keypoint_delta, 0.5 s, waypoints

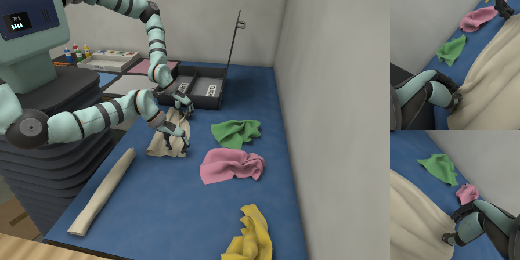R -63 506 603, 2 100 0, 98 -2 -20, 34, tips 12 16 105, 18 62 105, 4 62 105. L -46 515 826, 1 100 0, -98 1 22, 0, tips 14 -37 102, 18 -49 104, 4 -49 104. Base. Camera 527, 0 58 81, 100 0 0

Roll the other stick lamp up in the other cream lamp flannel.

R500507500505501498496501500t500500500i500500500m500500500 L500501500t501494498i500506498m500501499 B500500500
